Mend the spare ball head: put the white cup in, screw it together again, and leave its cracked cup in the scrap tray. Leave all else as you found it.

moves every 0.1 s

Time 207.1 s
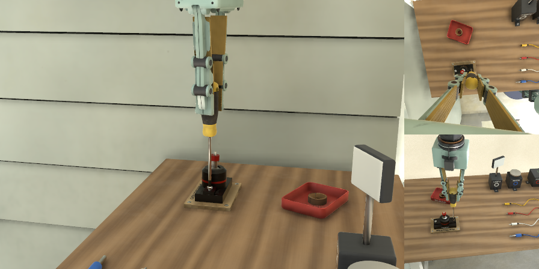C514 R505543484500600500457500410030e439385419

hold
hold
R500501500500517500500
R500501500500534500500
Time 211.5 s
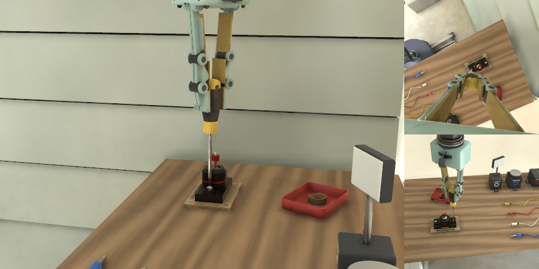C514 R505542484500600501567500574030e439385419

R500500500500461500500
R500500500500460500500
R500500500500459500500
R500500500500459500500
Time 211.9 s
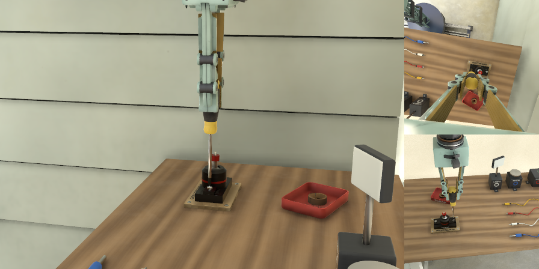C514 R505542485500600500513500599030e439385419

R500500500500460499500
R499499500500460499500
R499499500500460500500
R500500500500460500500
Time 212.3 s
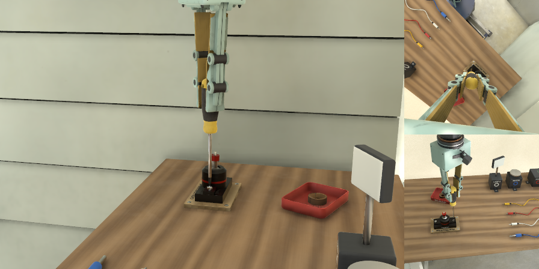C514 R505542484500600500461500592030e439384419

R500501500500460500500
R499500500500460500500
R500499500500460500500
R500499500500460500500
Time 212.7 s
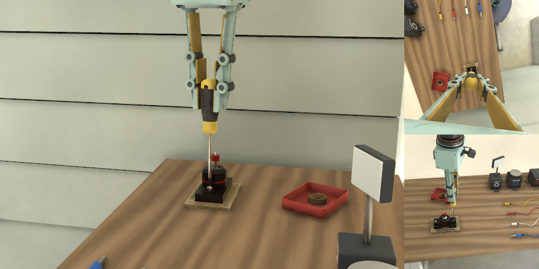C514 R505542485500600500411500546030e439385419

R500500500500460500500
R500500500500459499500
R500500500500459499500
R499499499500460500500
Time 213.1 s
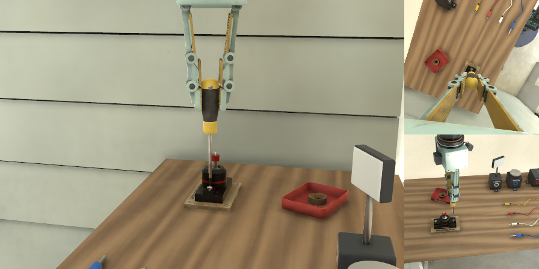C514 R505542484500600500401500486030e439384419

R500500499500460500500
R500500500500460500500
R500500500500460500500
R500500500500460500500
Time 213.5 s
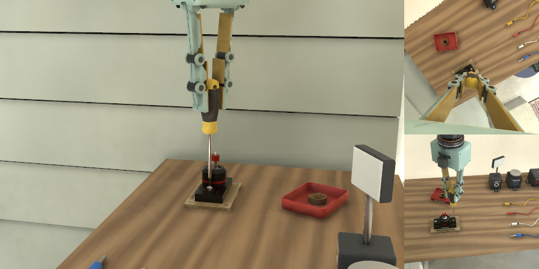C514 R505542484500600500427500432030e439385419

R500500500500460500500
R500501500500468500500
R500504500500484500500
R500506500
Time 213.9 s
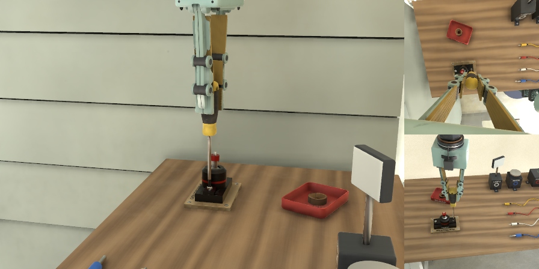C514 R505543484500600500456500410030e439385419

R500504500500499500500
hold
R500501500500500500500
hold
R500501500500508500500
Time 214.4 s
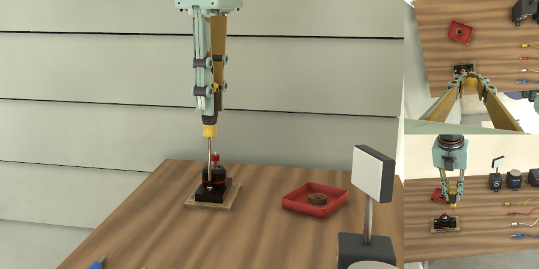C514 R505544484500600500457500410030e440385419

R500502500500524500500
R500502500500537500500
R500502500500541500500
R500502501500541500500
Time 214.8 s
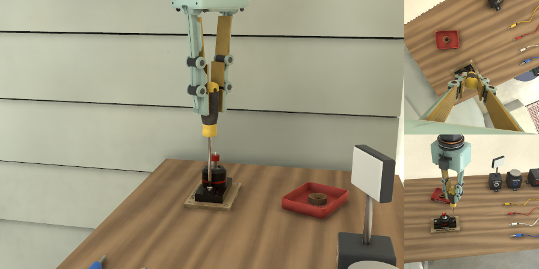C514 R505544484500600501421500438030e439385419

R500502501500541500500
R500502500500541500500
R501502500500541500500
R501502500500541500500
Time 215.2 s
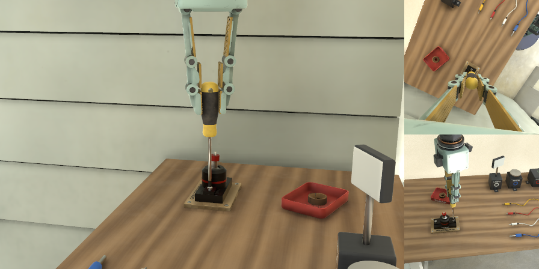C514 R505544484500600501400500495030e439385419

R501501500500541500500
R500501500500541500500
R500501500500541500500
R500501500499541500500
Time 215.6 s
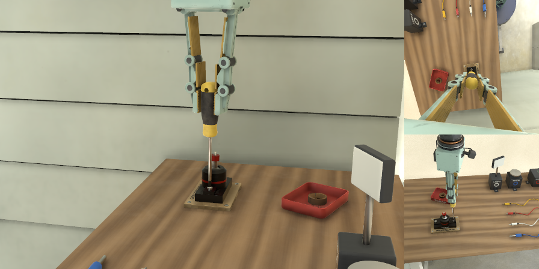C514 R505544485500600501415500553030e440385419

R501501500500540500500
R501501500500540500500
R501501500500541500500
R500501500500541500500
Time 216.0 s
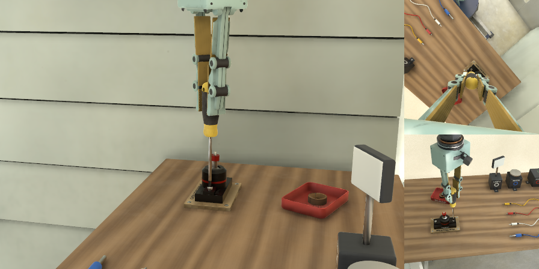C514 R505544485500600500462500592030e440385419

R500501499500540500500
R501501500500540500500
R501501500499541500500
R500501500499541500500
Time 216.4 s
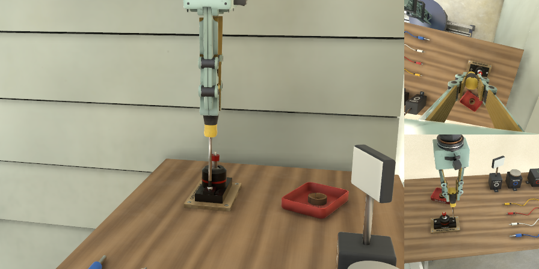C514 R505544485500600500514500599030e440385420

R500501499500540500500
R500501499500540500500
R500501499500540500500
R500501500499540500500
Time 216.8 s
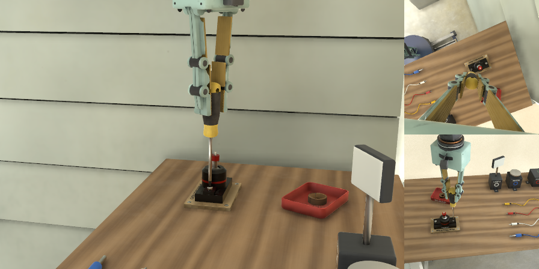C514 R505544484500600501574500567030e440385419

R500501499500540500500
R500501500500540501500
R500501499500540500500
R500501500499540500500
